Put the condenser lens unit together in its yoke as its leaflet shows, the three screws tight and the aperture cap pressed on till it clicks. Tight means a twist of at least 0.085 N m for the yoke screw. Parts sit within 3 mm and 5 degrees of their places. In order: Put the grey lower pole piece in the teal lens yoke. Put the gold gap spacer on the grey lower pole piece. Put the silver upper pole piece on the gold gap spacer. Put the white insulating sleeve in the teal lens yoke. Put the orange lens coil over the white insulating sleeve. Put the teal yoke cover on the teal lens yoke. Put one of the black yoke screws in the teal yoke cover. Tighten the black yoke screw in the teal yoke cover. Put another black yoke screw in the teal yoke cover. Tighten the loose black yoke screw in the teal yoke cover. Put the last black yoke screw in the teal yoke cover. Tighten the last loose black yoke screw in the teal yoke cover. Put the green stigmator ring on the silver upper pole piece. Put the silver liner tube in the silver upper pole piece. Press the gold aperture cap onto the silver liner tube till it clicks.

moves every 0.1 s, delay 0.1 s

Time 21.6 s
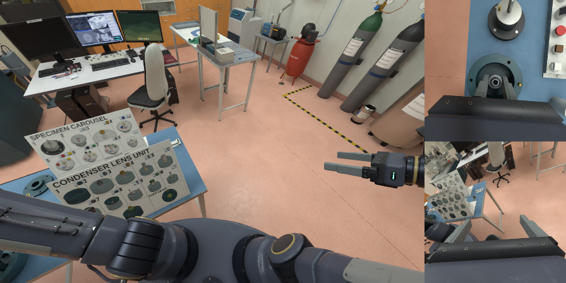C551 R589594308440558555579532552110e567534231 L309676244470594485453500589029e384569267

L501504500e498503498
L501504500e498503500
L501504500e498503500
L501505500
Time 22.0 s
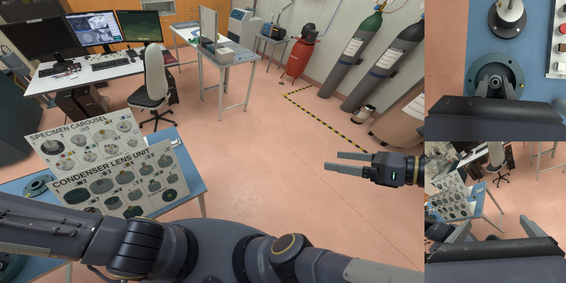C551 R589594308440558555579532552110e566534231 L309678245470594485453500589029e383570266

L501507500
L500505499
hold
hold
hold
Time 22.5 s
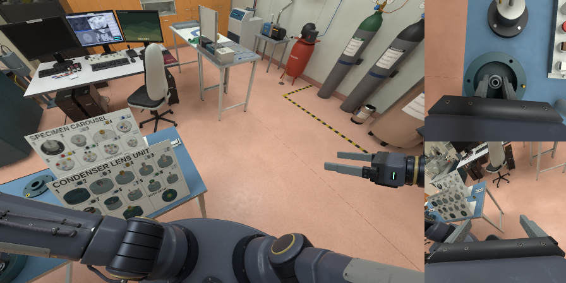C551 R589594308440558555579532552110e566534231 L309680245470594484453500589029e383571266

L500499500
hold
hold
hold
L501499500
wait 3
R490506509501498500460 L501499500500500500515
R477512518501495499460 L501499500500500500511
R468516525502493498460
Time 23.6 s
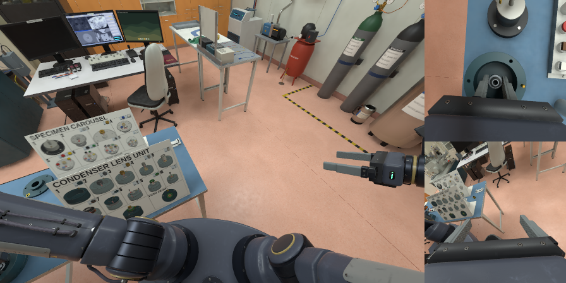C551 R588595309439557555578532553110e567534231 L309680245470594485453500589029e383571267

R464519529502493498500 L500497500
R463520530502493499460 L500489499
R461520530502492499462 L501478499
R462520530503492498500 L502470499
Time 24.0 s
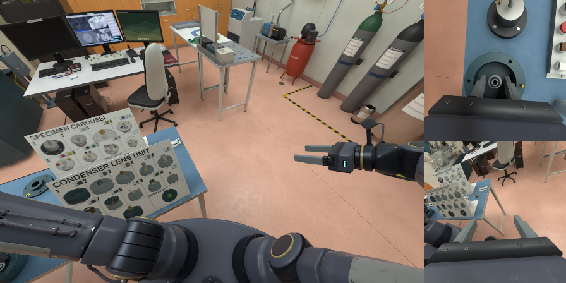C551 R572603321435558549573529562077e573535233 L309678245470594485454500589040e384570266

R463519530503492498500 L502466501
R462519529503492499500 L504465504500501500500
R462520530503493499500 L509464510500504501500
R462520530502493498500 L517466519500509503500
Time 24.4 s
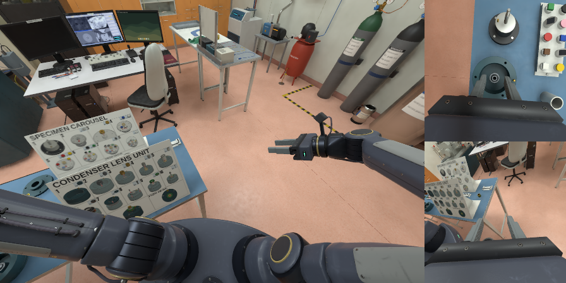C551 R555612335430558543565524572054e583537244 L309664245469594485454500589040e389562266

R461519529502492498500 L524466527500513504500
R461519528503492498500 L528467531500514504500
R460520526503492498500 L528467531500514505500
R458520523503492499500 L528467532500515505500
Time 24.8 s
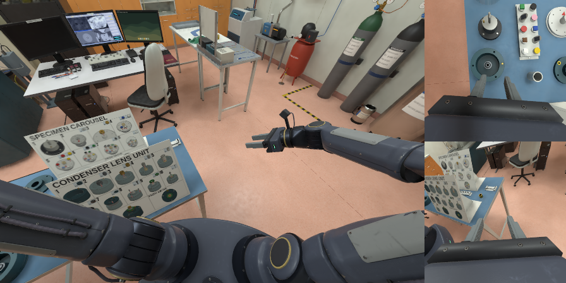C551 R537620347427559536556520580054e591542262 L318649256462592490470498595040e404549266

R457520520503493499500 L528468532501515504500
R454520517503492499500 L529468532501515504500
R453520515503492499500 L529468532500515504500
R452520512503492499500e490521542 L529468533500515504500
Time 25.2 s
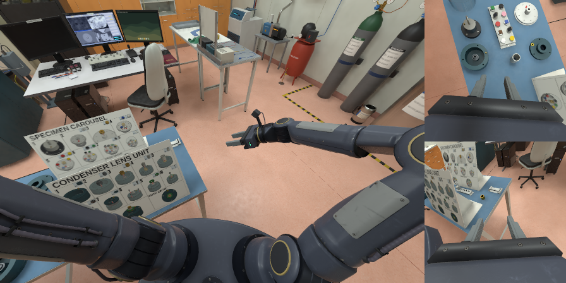C551 R518629356424559529546516587054e591549282 L331635270454589500492496600040e421538261

R453519509504493499500 L528469531500514504500
R451519506504492500500 L529467532501514504500
R452518503503492500500 L529468531501514504500
R450519502503492499500 L530469533500515505500
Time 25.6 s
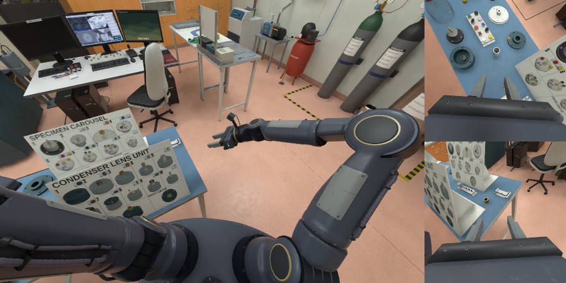C551 R497638361422558522535512593054e585558300 L343621285449586510514496599040e437533253

R451520502503493499500 L530470534500515505500
R451520502503493500500 L531473535500516504500
R451519502503492500500 L532476536501516504500
R451519503503492499500 L533481537502516505500
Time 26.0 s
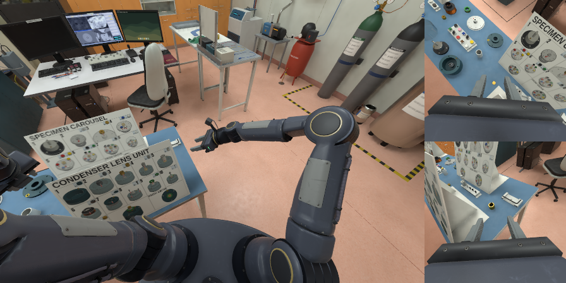C551 R475647362420558515524508597054e571567313 L356608300447582522537499593040e448533245

R450519502504492499500 L535484539502516504500
R452519502504493500500 L535489539503516504500
R452520502503493500500 L537493541503516503500
R459524502502493500500 L537498541504516503500
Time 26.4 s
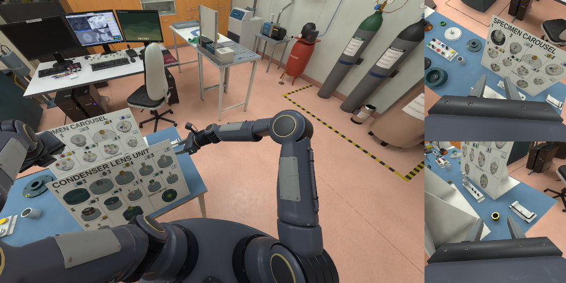C551 R453656363419558508512503599054e554577321 L371602317448577537558500581040e452534239

R468528502502494500500 L536502541504516503500
R481529501502497500500 L536504541504516503500
R493527500 L536504543504516503500
R500515499 L534503543504515503500
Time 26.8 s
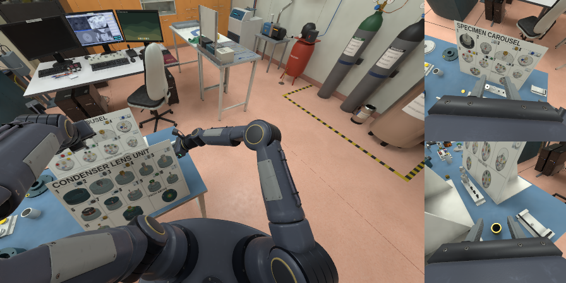C551 R438668363419559502503501600054e540590325 L387602336456573553576499565040e448534239

L534502544504515503500
L532501544504516503500
L532501546505516502500
L530499546506516501500
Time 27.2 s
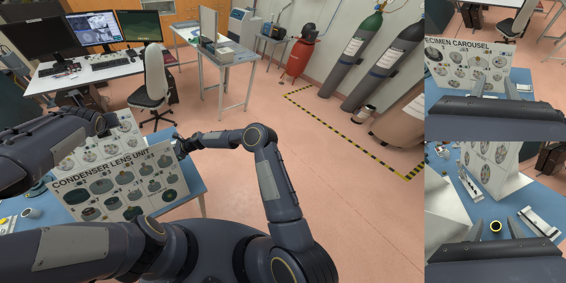C551 R438672363419558503504500600054e539593326 L401604355466568565589500546040e439533247

L530499547506517501500
L529497548505517501500
L528497547505516501500
L522497539505513501500e468515529
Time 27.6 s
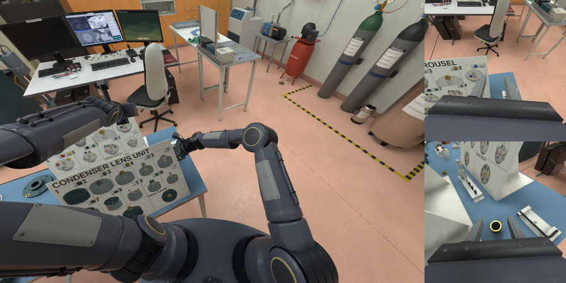C551 R438672363419559503504500600054e540593326 L414604376483562577597499523040e426537259

R501499499 L517497529504510501500
L508497515502505501500
L504498504501502501500
hold
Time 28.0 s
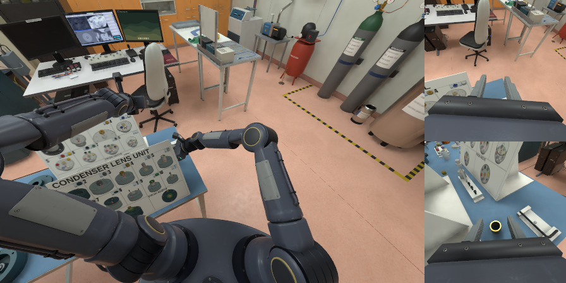C551 R438672363419559503504500600054e540593326 L421603390494558581600500508040e416542268

hold
hold
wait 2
R501498499 L501499497
hold
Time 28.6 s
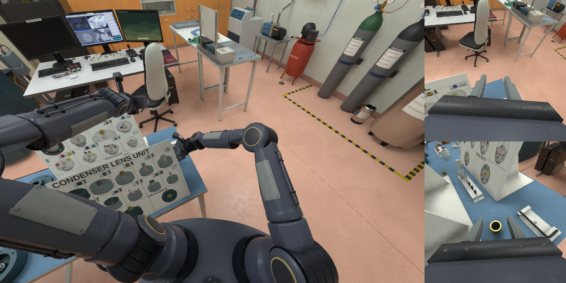C551 R438672363419559503504500600054e540593326 L421603390494558581600500508040e416542269

hold
hold
R498508498
R495517498
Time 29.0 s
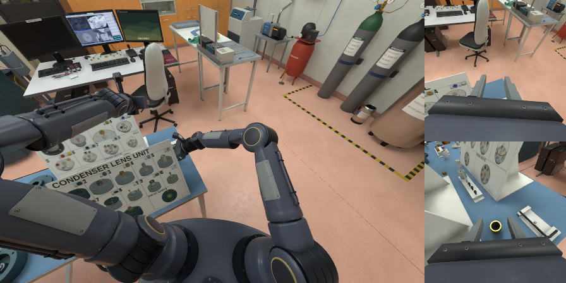C551 R438672363419559503504500600054e540593326 L421603389494558581600500508040e416542268

R496520498
R499519499
R501512499
hold
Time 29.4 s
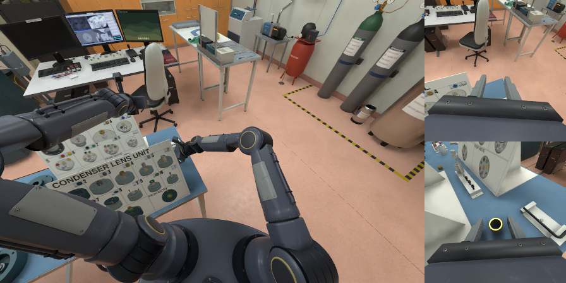C551 R436680363419559503504500600054e538600327 L421603389494558581600500508040e416542268

hold
R501499499500500500460
R501499499500500500460
R501499499500500500460
hold
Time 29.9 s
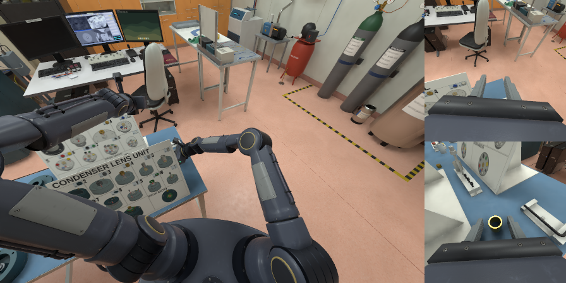C551 R436681363419559503504500600051e538600327 L421603389494558581600500508040e416542268

R501499499500500500460
R501499499500500500471
hold
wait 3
R500487499
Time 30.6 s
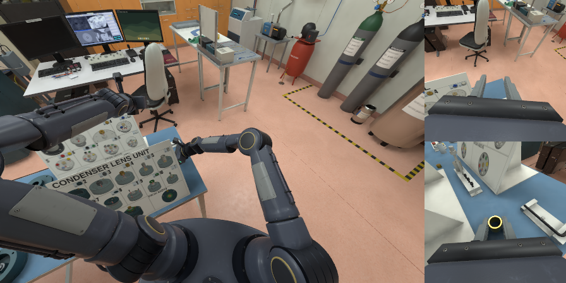C551 R436681363419559503504500600028e538600327 L421603389494558581600500508040e416542268

R501474499
R504467500
R508464503500501500500
R514458508500504500500
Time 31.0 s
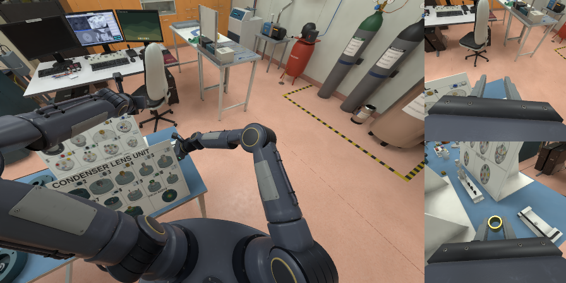C551 R437670364419559503504500600028e538593326 L421603389494558581600500508040e416542268

R521454513501507500500e518466489
R526454515500509500500
R527453516500509500500
R525453512500508500500
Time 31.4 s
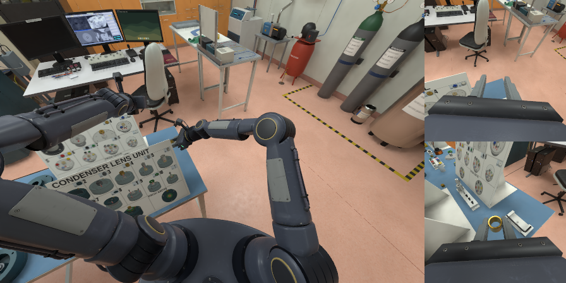C551 R447651370420559512515500599028e545578321 L421603389494558581600500507040e416542268

R524452508500509500500
R522451500500510500500
R519449493500510500500
R514452483500510500500
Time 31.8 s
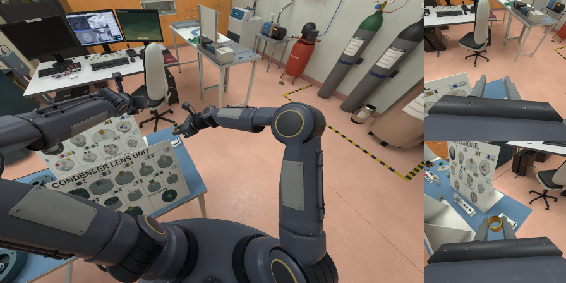C551 R456630372423559524529500596028e551562310 L421603389494558581600500508040e416542268

R510454475500511500500
R506458468500510500500
R503460464500509500500
R501469468500508500500
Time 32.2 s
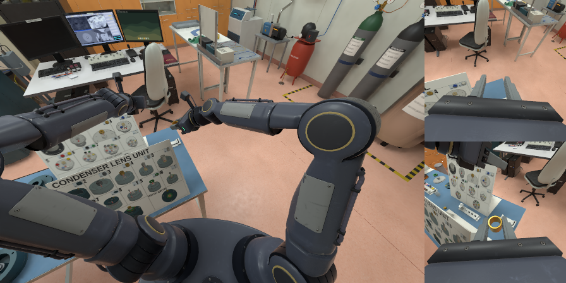C551 R460610361427558535544500590028e553545292 L421603389494558581600500508040e416542268

R500477475500506500500
R500487485
hold
R501500499
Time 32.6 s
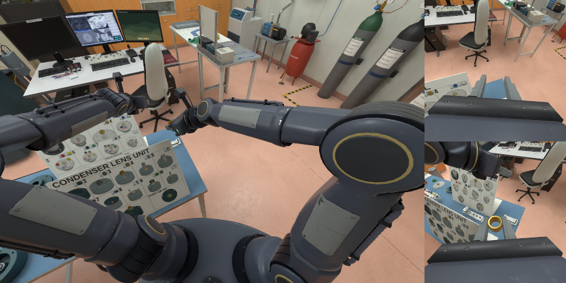C551 R460602353430559540550500587028e552537277 L421603390494558581600500508040e416542269

hold
R501499498
hold
R501499498
R501499498
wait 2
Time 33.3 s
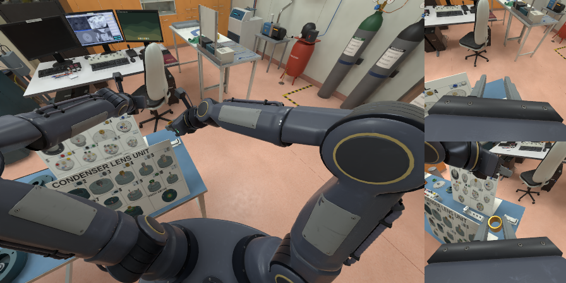C551 R460602352430559540550500587028e552537277 L421603390494558581600500508040e416542269

B500502502
B499508509
B499517520
B498526530
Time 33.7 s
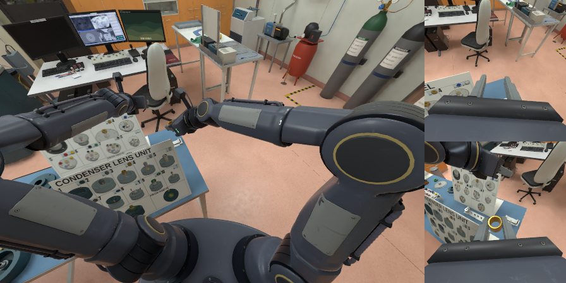C551 R460602352429558540550501587028e552537276 L421603390493558581600500508040e416542269

L497500499 B497534540
B495541549
B495547556
B494554563
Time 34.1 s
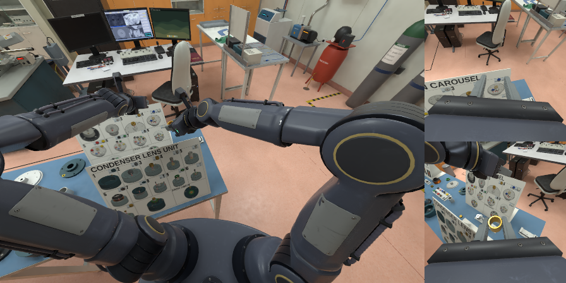C551 R460602352429559540550501587028e555537275 L421603389494558581600500508040e418542270

B493559569
B492562573
B491566578
B491567579
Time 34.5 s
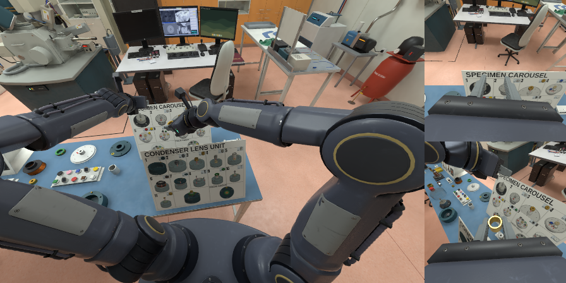C551 R460602352429559540550501587028e556537274 L421603389494558581600500508040e420542270

B491566579
B491566578
B492563575
B492560571
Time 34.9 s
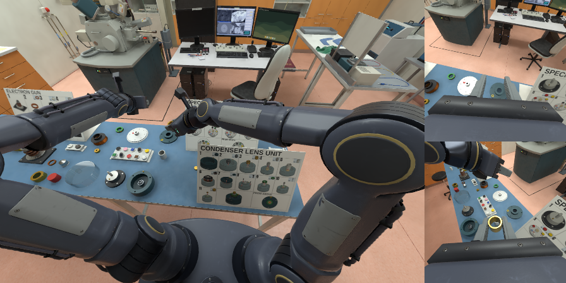C551 R460602352430559540550500587028e556537275 L421603389494558581600500507040e420542270

B493557567
B494552562
B495545553
B496538544
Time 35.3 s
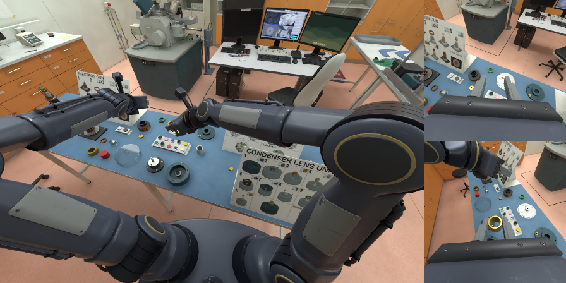C551 R460602352430559540550500587028e556537275 L421603389494558581600500507040e420542270

B497530535
B498522526
B499513515
hold
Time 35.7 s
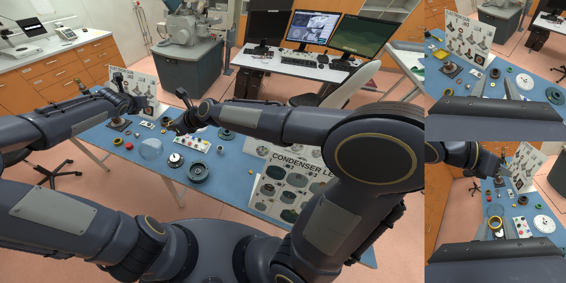C551 R460602352430559540550500587028e554537276 L422603390494558581600500507040e417542269

hold
R508512497500503500500 B500500500
R511527495500506500500
R515538494500508500500
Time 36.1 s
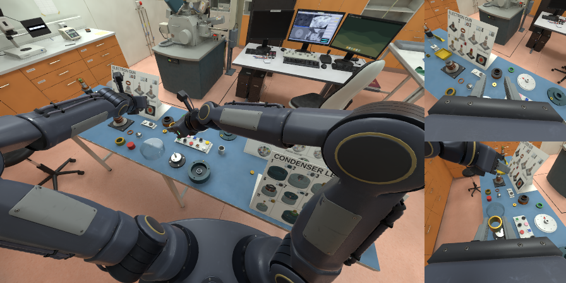C551 R462606352431559542552501585028e552537277 L421603390494558581600500507040e415542269

R520546494500510500500
R522547494500510500500
R523549493500511500500
R523549493500511500500e510520533
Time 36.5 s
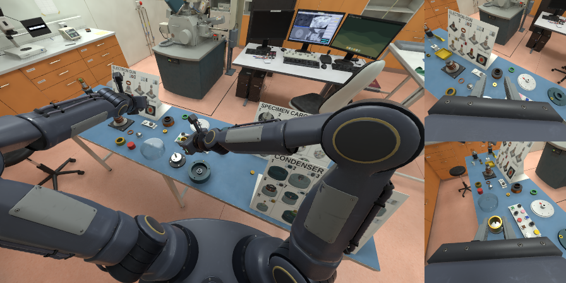C551 R470626350438559552564500577028e557541285 L421603390494558581600500508040e415542269

R522548492500510500500
R521546492501510500500
R522548493500510500500
R518544495500508500500
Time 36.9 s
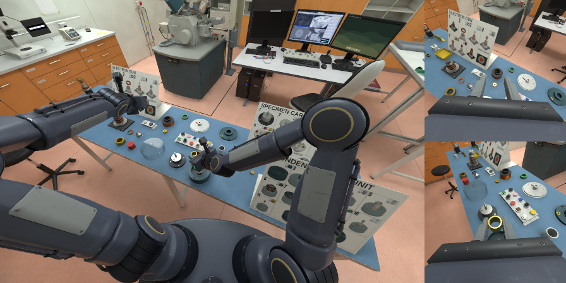C551 R479648347447559561576500566028e560551300 L421603390494558581600500508040e416542269

R513542496500507500500e489532531
R508537497e488530526
R503529498
R502516499
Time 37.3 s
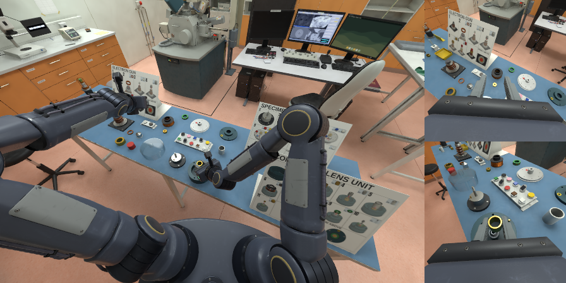C551 R484665346452559565580500559028e556565313 L421603390494558581600500508040e416542268

hold
hold
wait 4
R500499500
hold
